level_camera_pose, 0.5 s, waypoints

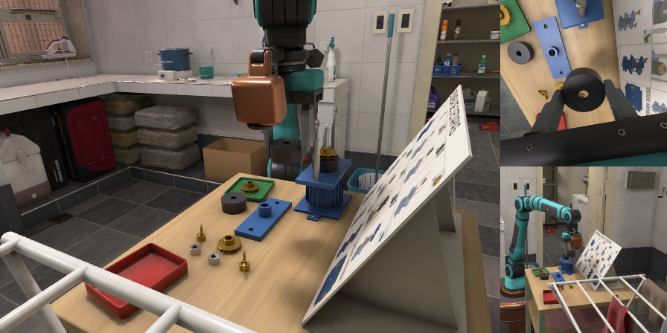R 55 177 557, 1 100 0, 88 -1 -48, 57. Camera 1170, -2 36 93, 100 5 0
R514544389501600500588499452057

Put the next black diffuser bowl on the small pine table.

R506580379500600500588500452047
